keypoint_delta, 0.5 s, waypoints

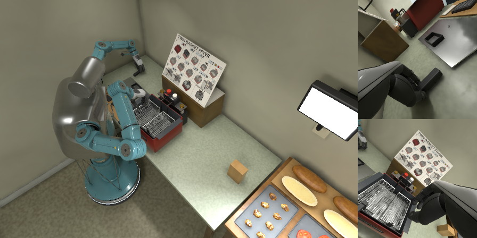R -215 957 857, 0 100 0, 77 0 64, 18, tips 16 30 125, 22 63 125, 4 63 125. L -337 1315 1565, 0 100 0, -71 0 71, 14, tips 16 -33 123, 20 -62 125, 3 -61 125. Base. Camera 2139, -1 78 62, 100 1 0

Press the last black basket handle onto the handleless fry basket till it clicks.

R500500500496500497503500503t500499500i500500500m500500500 L500467500510501491490501510t500480492i501515494m502509496 B500500500
